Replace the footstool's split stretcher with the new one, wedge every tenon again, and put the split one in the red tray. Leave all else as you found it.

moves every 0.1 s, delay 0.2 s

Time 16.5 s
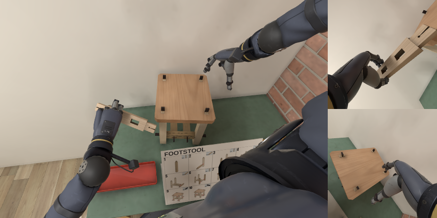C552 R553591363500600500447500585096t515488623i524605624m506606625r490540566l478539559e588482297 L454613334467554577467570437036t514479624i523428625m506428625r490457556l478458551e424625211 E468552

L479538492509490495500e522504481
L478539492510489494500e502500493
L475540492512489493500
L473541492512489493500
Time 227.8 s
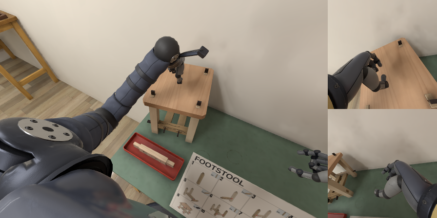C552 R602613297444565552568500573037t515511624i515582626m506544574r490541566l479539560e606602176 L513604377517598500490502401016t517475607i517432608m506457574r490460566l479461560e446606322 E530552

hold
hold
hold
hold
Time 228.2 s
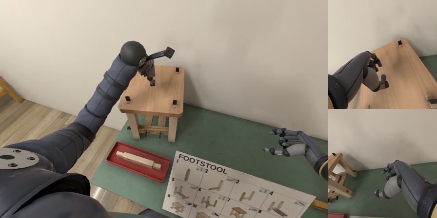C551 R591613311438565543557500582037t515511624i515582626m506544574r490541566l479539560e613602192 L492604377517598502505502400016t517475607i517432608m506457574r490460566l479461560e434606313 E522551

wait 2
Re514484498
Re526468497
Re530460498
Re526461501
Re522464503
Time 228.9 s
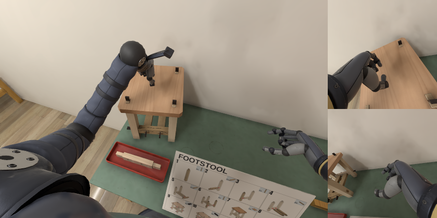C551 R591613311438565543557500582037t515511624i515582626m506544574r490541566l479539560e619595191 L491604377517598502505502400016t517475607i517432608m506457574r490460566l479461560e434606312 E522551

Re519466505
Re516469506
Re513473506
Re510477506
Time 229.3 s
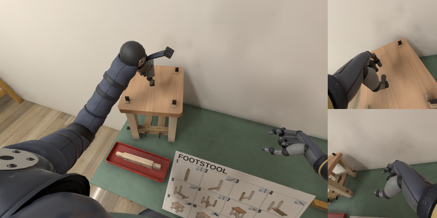C551 R591613311438565543557500582037t515511624i515582626m506544574r490541566l479539560e628580192 L491604377517598502505502400016t517475607i517432608m506457574r490460566l479461560e434606312 E522551

Re508480506
Re507482506
Re506483506
Re505485505
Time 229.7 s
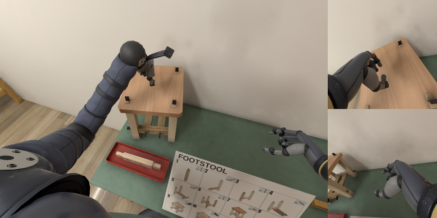C551 R591613311438565543557500582037t515511624i515582626m506544574r490541566l479539560e633570195 L491604377517598502505502400016t517475607i517432608m506457574r490460566l479461560e434606313 E522551

Re504487505
Re503490505
Re503490504
Re503489505
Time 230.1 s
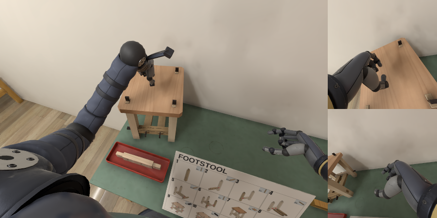C551 R591613311438565543557500582037t515511624i515582626m506544574r490541566l479539560e635563197 L491604377517598502505502400016t517475607i517432608m506457574r490460566l479461560e434606312 E522551

hold
hold
hold
hold
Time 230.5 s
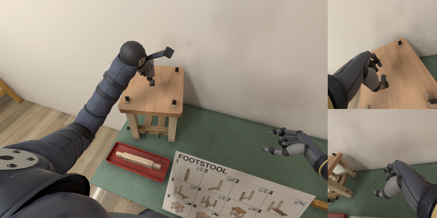C551 R591613311438565543557500582037t515511624i515582626m506544574r490541566l479539560e636560199 L491604377517598502505502400016t517475607i517432608m506457574r490460566l479461560e434606312 E522551

hold
Lt501501503i499497504
Lt501510512i498487513
Lt502522517i498473516
Lt500531514i499469511
Lt499528505i500480503
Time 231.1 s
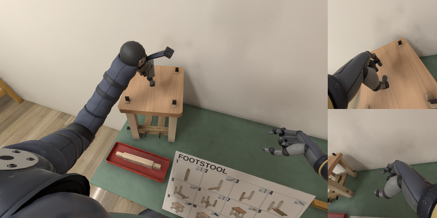C551 R591613311438565543557500582037t515511624i515582626m506544574r490541566l479539560e636560199 L491604377517598502505502400025t518480614i515423618m506457574r490460566l479461560e434607312 E522551

Lt497517499i501490499
Li500496499
hold
Li500499500
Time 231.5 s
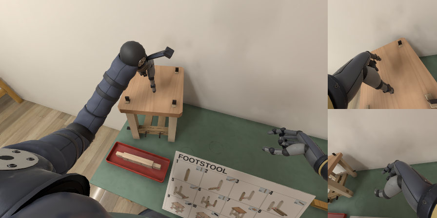C551 R591613311438565543557500582037t515511624i515582626m506544574r490541566l479539560e636560199 L491604377517598502505502400070t516511623i515395624m506457574r490460566l479461560e434607312 E522551

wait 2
R481506511500496500500e501511519 L485491505t500491501i500504501
R463512523500492500500 L469482510t500483502i500511502
R453513529500490500500 L458483513498498498500t500484501i500511501
R454514528500491500500 L456492511495495495500t500487500i500514500
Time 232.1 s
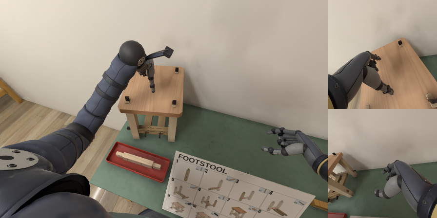C551 R589614313437565542555500583037t515511624i515582626m506544574r490541566l479539560e636561202 L489602378517598502505502400069t515510623i515395624m506457574r490460566l479461560e432606313 E522551

R455514527500491500500 L458503505493492492500t500488500i500511500
R456514527500491500500e489522546 L461511500492491490500t500486500i500512500
R456513527500490500500e487518547 L463516498491490490500t500486500i500513500
R455513527501490500500e484517546 L464518498490489490500t500489500i500512500
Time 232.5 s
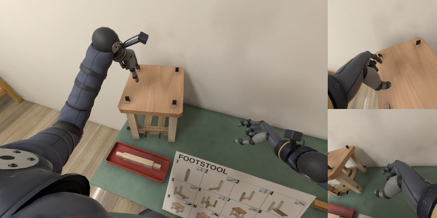C551 R569620324431565532543501590037t515511624i515582626m506544574r490541566l479539560e634574220 L472598382524597498511495401042t516492624i515412625m506457574r490460566l479461560e425604311 E522551

R455514528500491500500e481515545 L465520498490489489500t500491500i500512500
R456514528500491500500e478511546 L467520497490489489500t500492500i500512500
R455514527500491500500e475508546 L472522495490489490500t500495499i501508499m500500499r500500499l500500499
R455514527500491501500e473505546 L479524493490489490500t500499500i500502500m500499500r499500500l500500499
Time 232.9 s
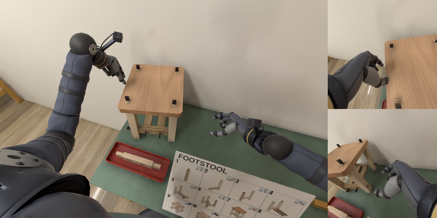C551 R550626336427565522529501596037t515511624i515582626m506544574r490541566l479539560e627581240 L457606381540591490524479405020t515477625i515427625m506457574r490460566l479461560e419607304 E522551

R456513527501491501500e470500546 L486526491490489489500t500495499i500506499m500499500
R460512525501491500500e470496543 L491528489490489489500t501484495i502516495m500500498r500499498l500500498
R475507516e480496527 L493528488491489490500t500496499i500503499m500501500r501500500l500500501
R491502505e492499509 L494529487490489490500t501489497i502510497m500500498r500500498l500500499
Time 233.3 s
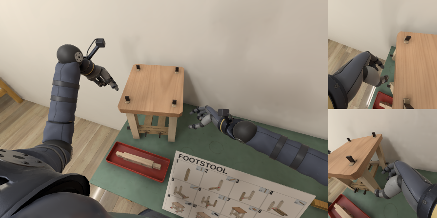C551 R530633347424564511515501599037t515511624i515582626m506544574r490541566l479539560e616582260 L448615378556581485534460415012t515472624i516434625m506456574r490460566l479461559e419611298 E522551

Re499501500 L495528487490489490500t499509503i498491503m500500502r500500501l500500501
R502499499500500500500 L496528487490489490500
L495528487491489489500
R500500501 L495529488491490489500r500500501
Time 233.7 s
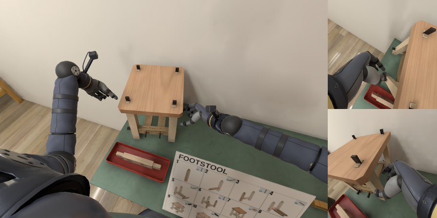C551 R524635351424564508511500599037t515511624i515582626m506544574r490541566l479539560e611581267 L446628373571569484539443428000t516462622i517444623m506456572r490460565l478461558e422617290 E522551

L496528489490490489500
L497525490490489490500
L499524490490489490500
L501523491490489489500
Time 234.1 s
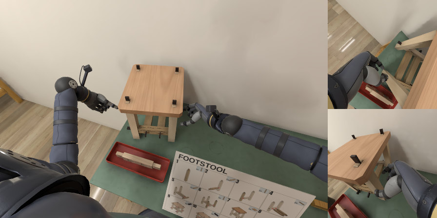C551 R524635351424564508510500599037t515511624i515582626m506544574r490541566l479539560e611581268 L444639368583554488539427443010t515471624i515436625m507456575r490460566l478461559e426621284 E522551

L501521492490489489500
L501521493491489490500
L501522492491489490500
L502522492490489489500
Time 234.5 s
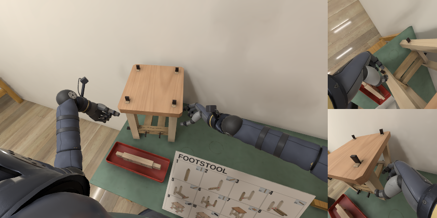C551 R524635351424564508510500599037t515511624i515582626m506544574r490541566l479539560e611581268 L444648364592538495534414462010t515471624i515436625m507456575r490460566l478461559e430623280 E522551

L502521492490489489500
L502520492490489489500
L502521492490490490500
L502521492491490490500e504502494
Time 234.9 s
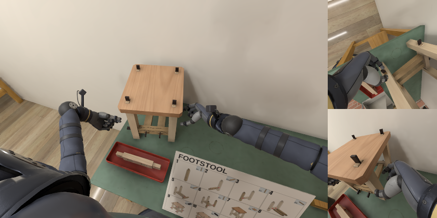C551 R524635351424564508510500599037t515511624i515582626m506544574r490541566l479539560e611581268 L445657361597523507524405479010t515471624i515436625m507456575r490460566l478461559e434625277 E522551

L503521492491489489500e498502491
L502520492491489490500e495501490
L501512495494494494500e497501494
L500504498498498498500e499500498
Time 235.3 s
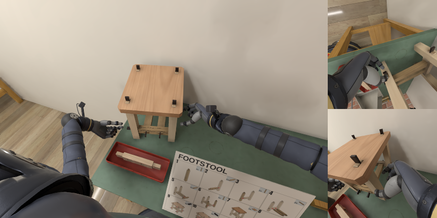C551 R524635351424564508510500599037t515511624i515582626m506544574r490541566l479539560e611581268 L446665358598509520510401496010t515471624i515436625m507456575r490460566l478461559e436626275 E522551

hold
hold
R492506500
R485512500
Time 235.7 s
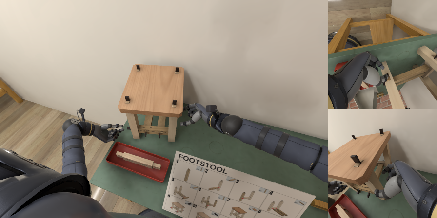C551 R524634351424564508510500599037t515511624i515582626m506544574r490541566l479539560e611581268 L446668357597505525505400501010t515471624i515436625m507456575r490460566l478461559e435626273 E522551

R482515501
R484513502
R486511501
R490509500
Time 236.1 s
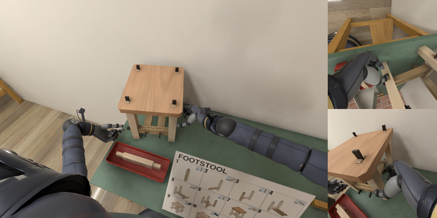C551 R519639352424564508510500599037t515511624i515582626m506544574r490541566l479539560e607586268 L447668357597505525505400501010t515471624i515436625m507456575r490460566l478461559e435626273 E522551

R494505500
hold
hold
hold
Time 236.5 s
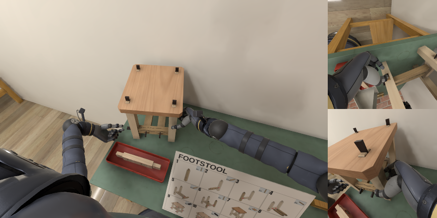C551 R514642352424564508510500599037t515511624i515582626m506544574r490541566l479539560e603590269 L447668357597505525505400501010t515471624i515436625m507456575r490460566l478461559e435626273 E522551

hold
Rt500504500i500496500
Ri500495500
Rt500504500i500495500
Rt500504500i500495500
Rt500504500i500495500
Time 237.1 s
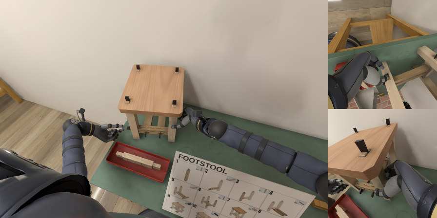C551 R514642352424564508510500599032t515514624i515579626m506544574r490541566l479539560e603590269 L447668357597505525505400501010t515471624i515436625m507456575r490460566l478461559e435626273 E522551

Rt500504500i500495500
Rt500504500i500495500
Rt500504500i500495500
Rt500504500i500494500
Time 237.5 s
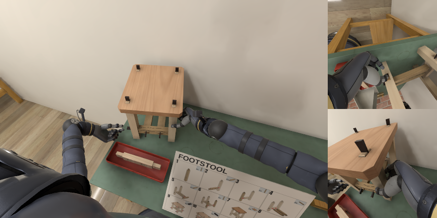C551 R514642352424564508510500599025t515518624i515573626m506544574r490541566l479539560e603590269 L447668357597505525505400501010t515471624i515436625m507456575r490460566l478461559e435626273 E522551

Rt500504500i500494500
Rt500499500i500498500
Rt501510498i501489497m500500499r500500499l500500499
Rt502521495i503479493m500500497r500500497l500500497
Rt503529491i504472489
Rm500500497r500500497l501500497
Rt502529491i504472490m500500497r499500497l501501497
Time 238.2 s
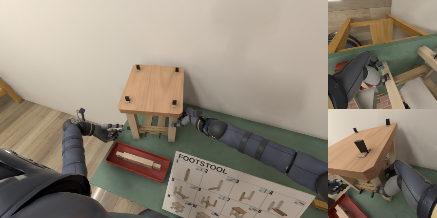C551 R514642352424564508510500599019t515522624i516568625m506544573r491541565l479539559e603590269 L447668357597505525505400501010t515471624i515436625m507456575r490460566l478461559e435626273 E522551

Rm500500497
Rm500500497r500500497l500500498
Ri502472489m500500497r500501497l500500498
hold
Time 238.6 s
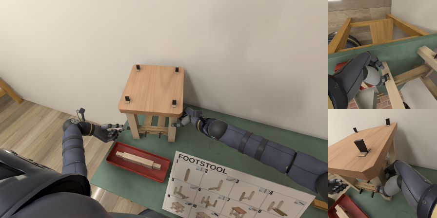C551 R514643352424564508511500599018t516523624i518568626m506544569r490540561l479540555e603590269 L446668357597505525505400501010t515471624i515436625m507456575r490460566l478461559e435626273 E522551

Rm500500497r500501497l500501498
L503499499
L510499499500499499500e498501493
Rt502528491m500501498r499501499l500501499 L514499499e496501491
L513499498e497501492
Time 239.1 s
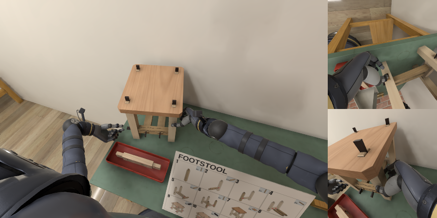C551 R514643352424564508511501599018t516523624i520568626m506544565r490541557l479540552e603590269 L447668357597505525505400501010t515471624i515436625m507456575r490460566l478461559e435626273 E522551

L512499499e499501494
L512500498e499500495
L508500499e499500497
Rt503528491r500501499
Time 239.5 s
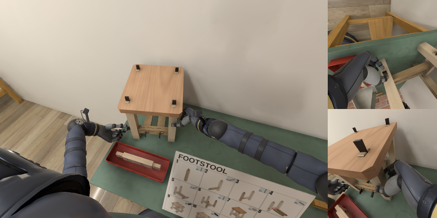C551 R514643352424564508511501599018t516523624i520568626m506545563r490542556l478541551e602590269 L453668357597504526504400502010t515471624i515436625m507456575r490460566l478461559e434627269 E522551

hold
hold
L500500500t500494500i500504500
hold
Rt504529491
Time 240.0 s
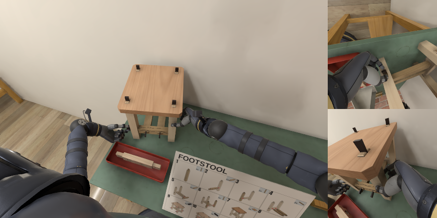C551 R514643352424564508511501599018t517523624i520567626m506545563r490543556l478541551e602590269 L455668357597504526504400502010t515471624i515436625m507456575r490460566l478461559e434627268 E522551

L500499499t500495500i501504500
Lt500495500i501504500
hold
Lt500495500i500504500
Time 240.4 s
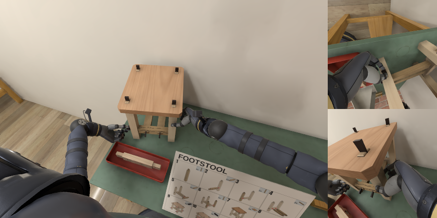C551 R514643352424564508511501599018t517523624i520567626m506545563r490543556l478541551e602590269 L455668357597504526504400501000t515464625i516441625m507456575r490460566l478461559e434627268 E522551

Lt500500499i500504500
Rt505529491i499472489 Lt500498499i500501500
Lt501494498i501504498m500500499r500500499
L500500500t501488496i501508496m500500497r500500497l501500497
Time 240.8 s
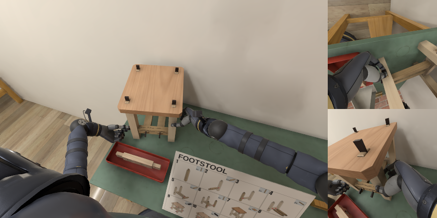C551 R514643352424564508511501599018t517523624i520568626m506545563r490543556l478541551e602590269 L455668357597504526504400501000t515462625i516444626m507456575r490460566l478461559e434627268 E522551

Rt508529490i505473490
Li501508497m500500497r500500497
Lm500500497r500500497l501500498
Lm500500497l501500498
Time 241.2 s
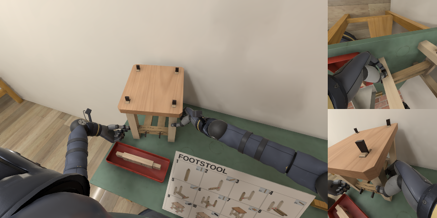C551 R514642352424564508510500599018t516523624i515567625m506545563r490543556l478541551e602590269 L455668357597504526504400501000t515460624i516444625m507456572r490460563l479461557e434627268 E522551

Lm500500497r500500497l500500498
Lm500500497r500500497l500500498
L499500500
L496500500m500500497r500499497l500499498
L492501500
Rt506529491 L489500501t500491497i501509497m500500497
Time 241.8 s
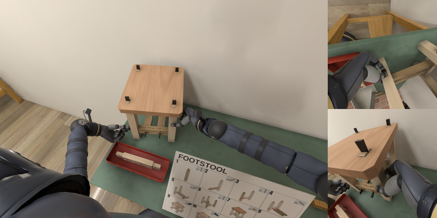C551 R514642352424564508510500599018t516523624i516568625m506545563r490543556l478541551e602590269 L455668357597504526504400501000t515460624i516444625m507456567r491460559l479461553e434627268 E522551

L487500501
L485500502m500499498r499499499l500499499
L488500501
hold
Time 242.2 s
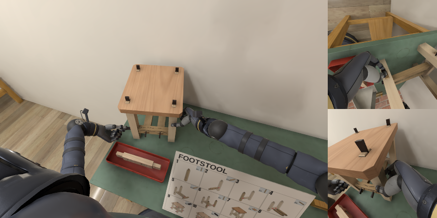C551 R514642352424564508510500599018t516523624i516568625m506545563r490543556l478541551e603590269 L451668357597504526504400501000t515460624i516444625m507456564r491459557l479460552e432626270 E522551

Lr500498499
hold
hold
Le491498499
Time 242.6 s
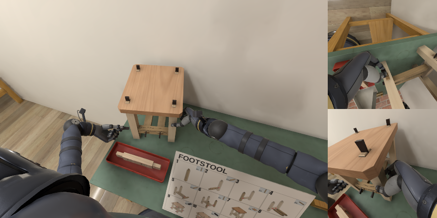C551 R514642352424564508510500599018t516523624i516567625m506545563r490543556l478541551e603590269 L448668358597504526504400501000t515460624i516444625m507455563r490457556l478459551e430626271 E522551

L500499500e476493495
Le463488493
Le461486494
Le463484498
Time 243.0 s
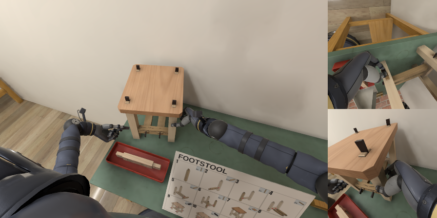C551 R514643352424564508510500599018t516523624i516567625m506545563r490543556l478541551e602590269 L448668358597504525504400501000t514460624i516444625m507455563r490457556l478459551e426625269 E522551

Le464481501
Rt505529491 Le457474504
L498501499499500500500e462474507
Le470477509
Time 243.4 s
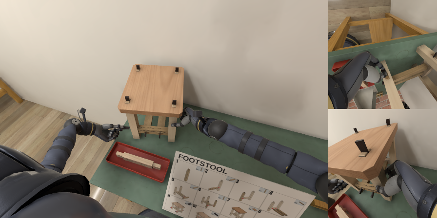C551 R514642352424564508510500599018t516523624i516567625m506545563r490543556l478541551e602590269 L448668358597504525504400501000t514460624i516444625m507455563r490457556l478459551e411619268 E522551

Le472475511
Lt502492498e476475513
Le480476514
hold
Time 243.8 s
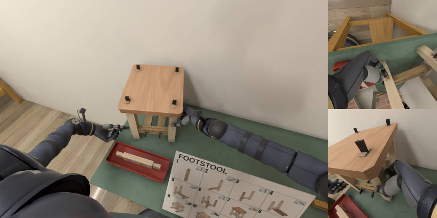C551 R514642352424564508510500599018t516523624i516567625m506545563r490543556l478541551e603590269 L448668358597504525504400502000t514460624i516444625m507455563r490457556l478459551e398608272 E522551

Le495494504
hold
hold
hold
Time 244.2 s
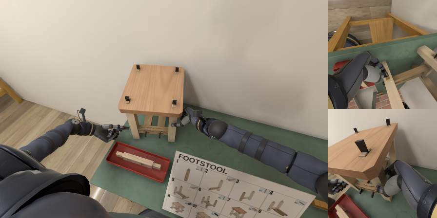C551 R514642352424564508510500599018t516523624i516567625m506545563r490543556l478541551e603590269 L448668358597504525504400502000t515460624i516444625m507455563r490457556l478459551e392601276 E522551

Rt503519495i502482494
Rt501505499i501496499
Rt500499500i500501500
Rt500498500i500502500
Rt500497500i500503500
Rt500496500i500505500m500500501r500500501l500500501
Rt500489500i500512500m500499505r500498504l500500503
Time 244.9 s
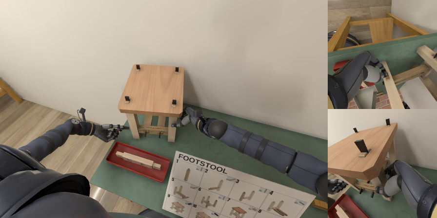C551 R514642352424564508510500599022t516520624i516570626m506545563r490543556l478541551e603590269 L448668358597504525504400502000t515460624i516444625m507455563r490457556l478459551e392601276 E522551

Rt500491500m500500506r500499504l500499503
Rt500494500m500500506r500498506l501498506
Rt500499500m500500506r500499505l501499503
Rm500499505r500500504l500500503
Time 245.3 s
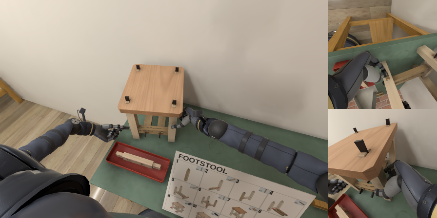C551 R514642352424564508510500599037t515511624i516581626m506544568r490541559l478541554e603590269 L448668358597504525504400502000t515460624i516444625m507455563r490457556l478459551e392601276 E522551

Rm500499504r500500502l500500502
Rr500500502
hold
Rr500500502l501500501
R503498499 L498498499501501500500
R511491499l501499501 L491493497503504500500
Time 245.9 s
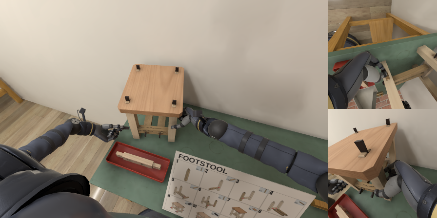C551 R514642352424564508510500599037t515511624i516582626m506543574r490540565l478540559e603590269 L448668358597504525504400502000t515460624i516444625m507455563r490457556l478459551e392601276 E522551

R518485498 L487486494506507500500
R521482497 L491478491509510500500
R521481497 L498472488511513500500
R520476499499500501500 L501470487512514500500
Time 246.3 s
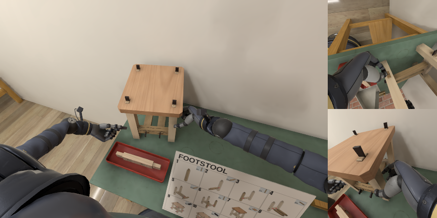C551 R518639351424564508511500599037t515511624i516582626m506543574r490540566l479539560e606587268 L444665356598503520504400497000t515460624i516444625m507455563r490457556l478459551e390599275 E522551

R519469500498501502500 L502471487512514500500
R518462501498502502500 L501471488512514500500
R517458501498503503500 L501471489512514500500
R515457501498503503500 L501472492512514500500
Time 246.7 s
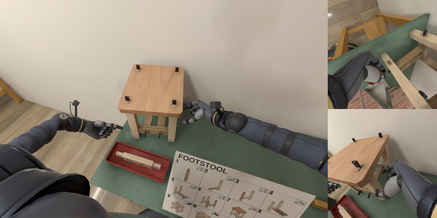C551 R527628351423563508511501599037t515511624i516582626m506543574r490540566l479539560e614577267 L444653350600502501502402480000t515460624i516444625m507455563r490457556l478459551e385593272 E522551

R513462501498502503500e512465498 L501473494512515500500
R508478501e506477500 L501474496511515500500
R503493501e502492500 L501474498511514500500
R500500500499500500500 L500475501512514500500
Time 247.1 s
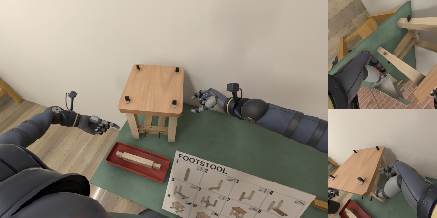C551 R533611352421560510515505599037t515511624i516582626m506543574r490540566l479539560e620563265 L444641346598504481497407463000t515460624i516444625m507455563r490457556l478459551e382589271 E522551

L500475502512514500500e497490510
L500475503512514500500
L500475503512514500500
L500476503512514500500
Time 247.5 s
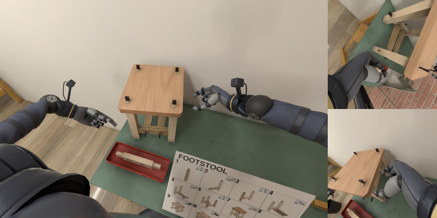C551 R534609352420560509516506599037t515511624i516582626m506543574r490540566l479539560e621561265 L444630345592509462488415449000t515460624i516444625m507455563r490457556l478459551e380585274 E522551

L500476504512514500500
L501476504511514500500
L501476503511514500500
L500476503512514500500
